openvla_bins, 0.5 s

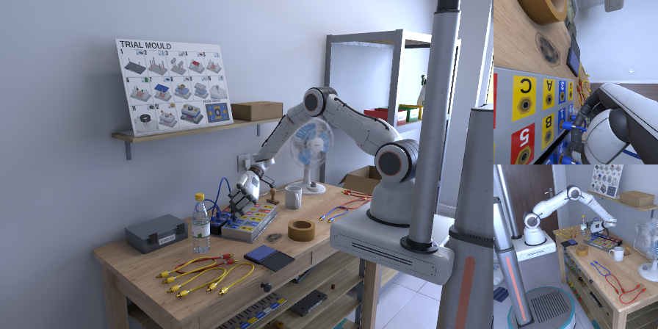R -66 206 1493, -70 71 4, 19 24 -95, 0, tips 24 56 154, 26 78 156, 9 64 89, -14 60 80, -31 59 73. Base. Camera 641, 0 -97 -25

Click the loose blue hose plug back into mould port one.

128 128 128 128 128 128 56 123 84 145 121 171 145 128 126 140 128 125 139 128 125 136 128 128 128
